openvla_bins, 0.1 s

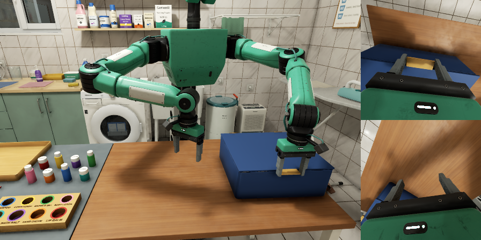R 26 125 790, 1 92 39, -79 -24 57, 89. L 383 181 737, 0 93 37, -100 2 -4, 70. Base. Camera 1391, 0 -92 -39

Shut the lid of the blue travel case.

128 128 128 128 128 128 207 128 129 129 128 128 128 150 128 128 128
